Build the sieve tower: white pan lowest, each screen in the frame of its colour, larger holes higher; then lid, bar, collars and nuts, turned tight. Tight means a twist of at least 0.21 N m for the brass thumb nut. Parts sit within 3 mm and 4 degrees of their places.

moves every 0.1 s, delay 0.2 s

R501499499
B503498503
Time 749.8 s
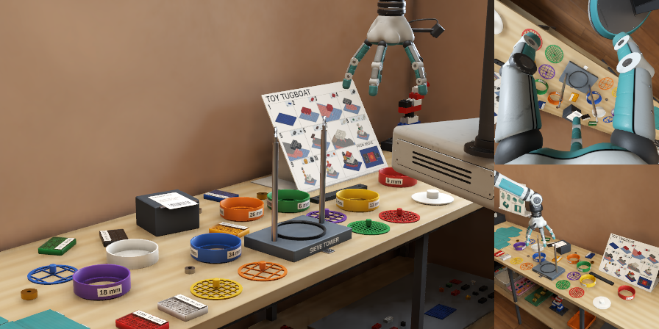C514 R577567692500600500409500458158t500410647i585472647m553573647r447573647l415472647e611457609

B510491512
B520483525
B530476536
B538470544
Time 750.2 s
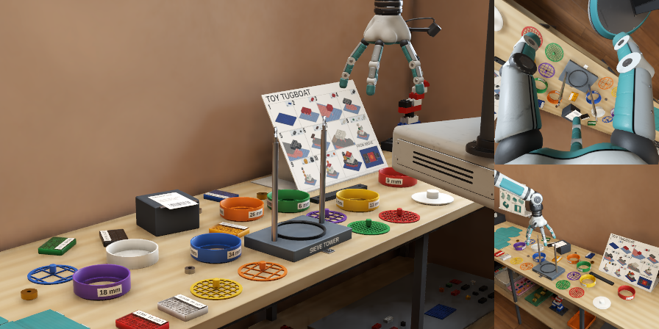C514 R574567695500600500411500455158t500410647i585472647m553573647r447573647l415472647e611457614

B544465551
B547463556
B548463558
B547464557
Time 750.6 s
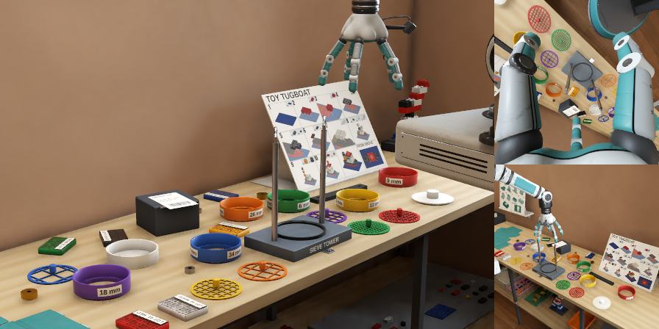C514 R561567709500600500419500442158t500410647i585472647m553573647r447573647l415472647e610457634

B544466552
B539470545
B531476537
B521482527
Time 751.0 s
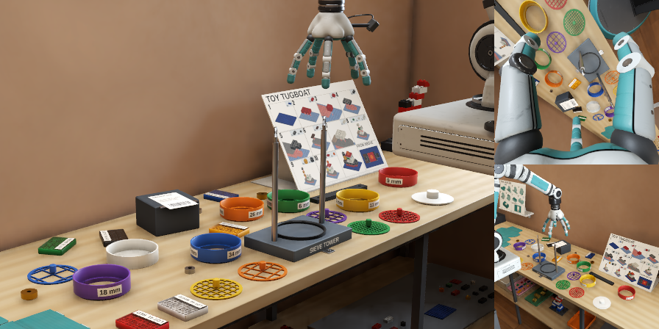C514 R544567722500600500429500429158t500410647i585472647m553573647r447573647l415472647e605457655

B511490515
hold
hold
hold
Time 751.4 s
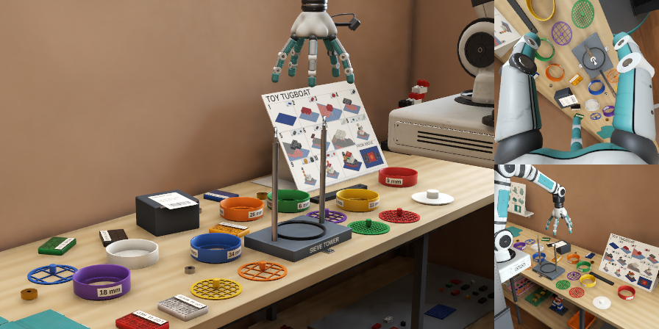C514 R539567725500600500433500426158t500410647i585472647m553573647r447573647l415472647e603457661

hold
hold
hold
R502499500
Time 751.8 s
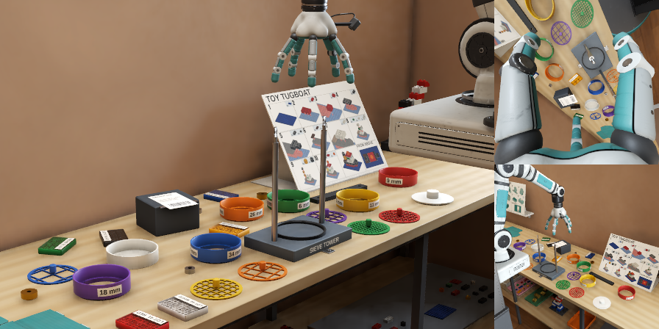C514 R538567724500600500433500426158t500410647i585472647m553573647r447573647l415472647e603457661

hold
hold
R492501495500501500500t500501500i499501500m499499500r501499500l501500500
R481503489500503500500t500505500i495502500m497496500r503496500l505502500
R469505484500506500500t500508500i492502500m495494500r505494500l508503500
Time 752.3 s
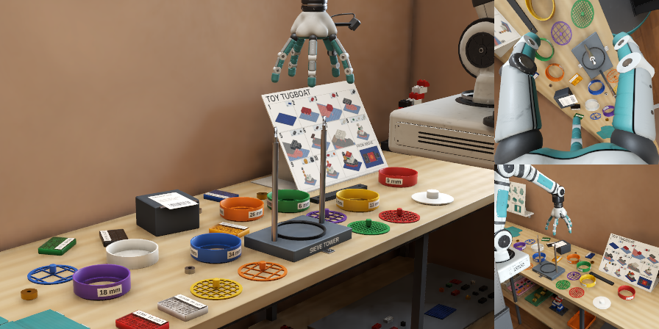C514 R538567724500600500433500426158t500410647i585472647m553573647r447573647l415472647e602457662

R461506479500508501500t500510500i491503500m494492500r506492500l509503500
R456508476500508501500t500504501i496501501m497496501r503496501l504501501
R454508475500509501500t500514502i479507503m487482503r513482503l521507503
R454508475500509500500t500497499i499500499m500499499r500499499l501500499
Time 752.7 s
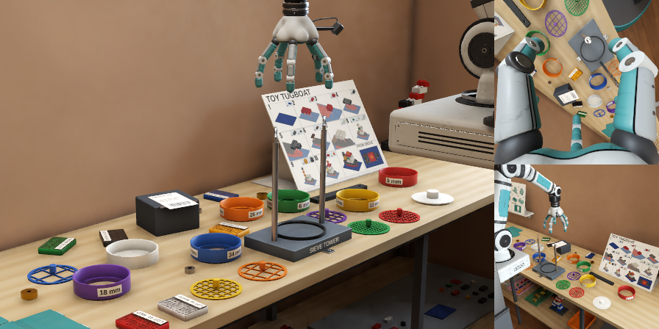C514 R523570716500600500426500433144t500420647i576475647m547565647r453565647l424475647e594460663

R455508476500509500500t500499498i500500498m501501498r499501498l500500498
R455507476500510501500t500498499i502500499m501501499r499501499l498499499
R454507476500510501500t500517501i478507500m486481500r514481500l522507500
R454508475499510501500t500501500i502499500m501502500r499502500l498499500
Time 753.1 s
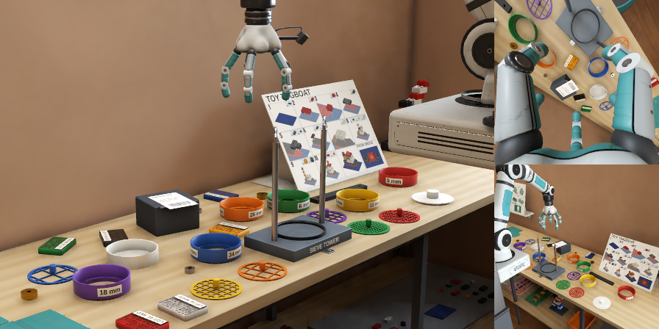C514 R501574705501600500417501444137t500421647i571477647m544561647r456561647l429477647e580465664

R454508475499510501500l493498499
R455507476500510501500
R455507476500510501500
R455508476500510501500
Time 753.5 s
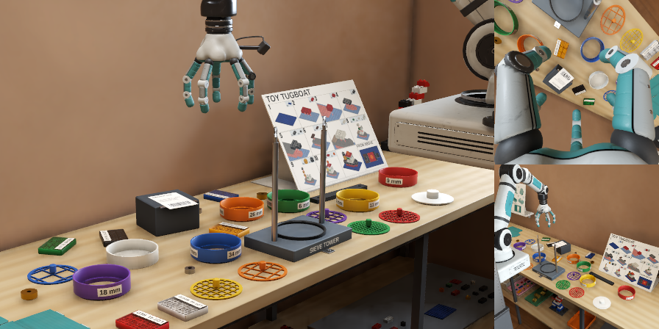C514 R480578694501600500409501458132t500424647i570477648m543560648r457560648l431477648e566475663

R454508476500510501500i501500499
R454508476500510501500
R455509476500510501500
R458517477500509501500
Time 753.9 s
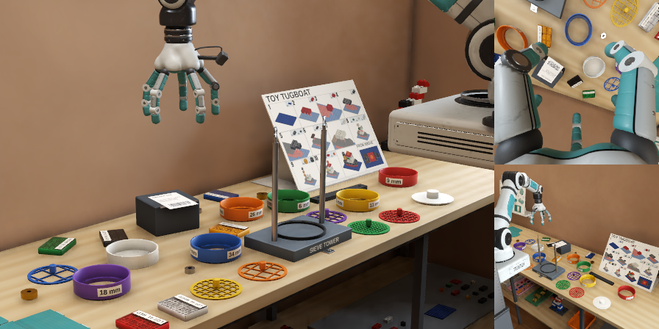C514 R459582683501600500404501473138t500423647i573476647m545562647r455562647l428476647e551489660

R463526480500509501500
R476535488500508501500
R489540494500507502500
R497533498500505502500
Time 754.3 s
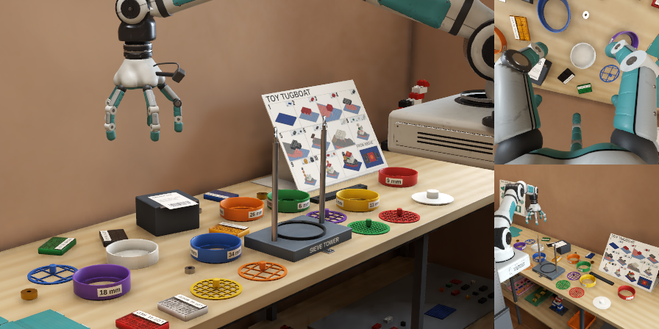C514 R441592673501600500401501487138t500423647i573476646m545562647r455562647l428476647e539511657

R501523500500504501500
R501511500
R501502500
hold
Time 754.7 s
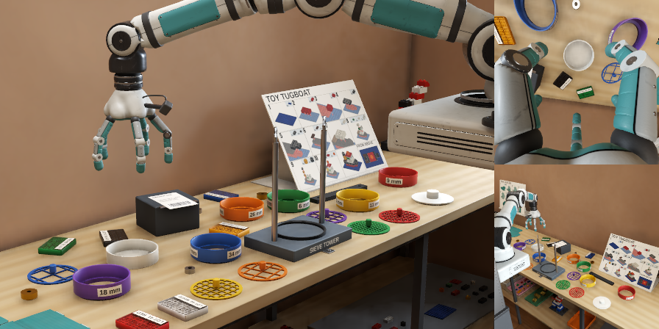C514 R439606672500600500400500495138t500423647i573476646m545562647r455562647l428476647e537517657

hold
hold
hold
R504498501
R504497501
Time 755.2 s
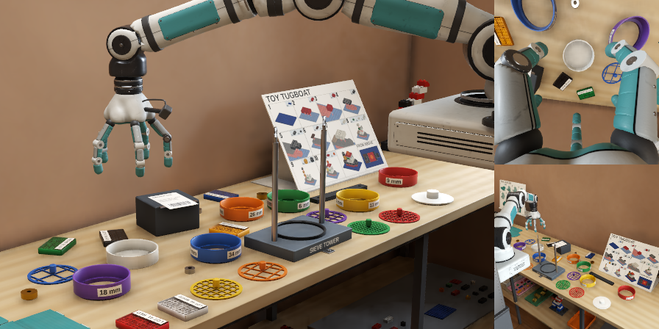C514 R439606672500600500400500495138t500423647i573476646m545562647r455562647l428476647e537517657

hold
hold
hold
R502500500
R502504500e499509500
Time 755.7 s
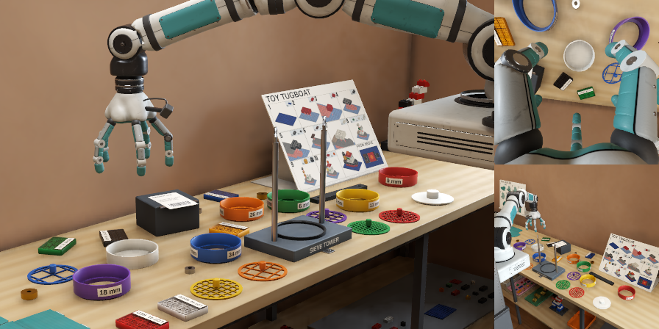C514 R439605672500600500400500495138t500423647i573476646m545562647r455562647l428476647e537516657

R502512500e499517500
R502518500e499523500
R501523500e499526500
R501524500e498526500
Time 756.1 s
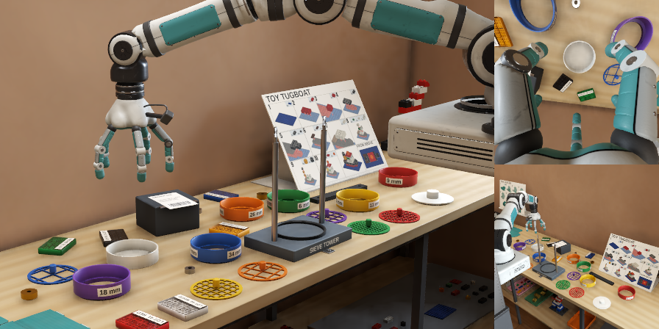C514 R439611672500600500400500495138t500423647i573476646m545562647r455562647l428476647e537521657

R502521500e499523500
R502518500e499522500
R502517500e499522500
R502516500e499522500
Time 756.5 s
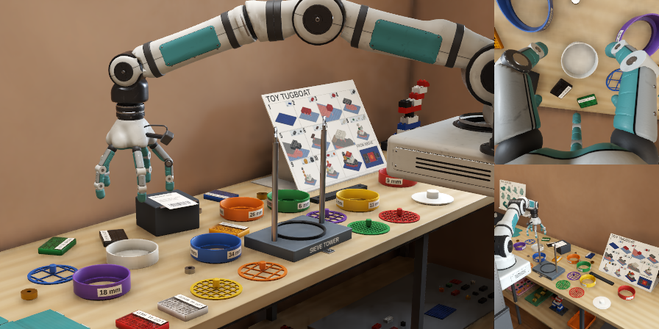C514 R439621672500600500400500495138t500423647i573476646m545562647r455562647l428476647e537531657

R502518500e499523500
R502518500e499523500
R501518500e499523500
R501514500e499521500
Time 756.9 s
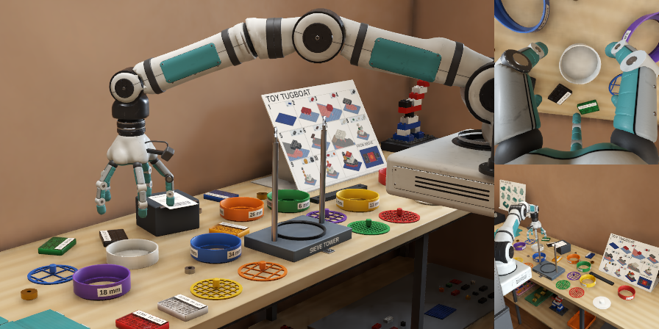C514 R439630672500600500400500495138t500423647i573476646m545562647r455562647l428476647e537539657

R502507500e500515500
hold
hold
hold
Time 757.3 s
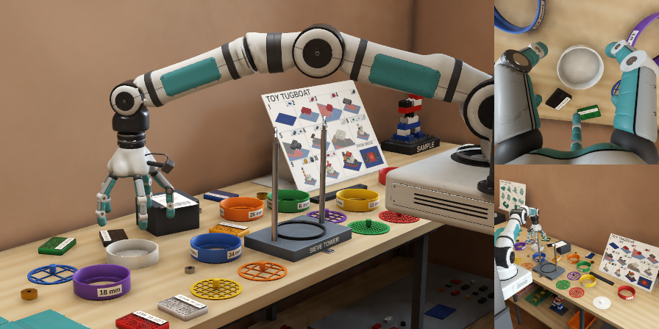C514 R439634672500600500400500495138t500423647i573476646m545562647r455562647l428476647e537545657

hold
hold
R501508498499500500500t500504500i496501500m499498499r501498499l502501499
R501517497t500506500i495502500m498497499r502497499l504501499
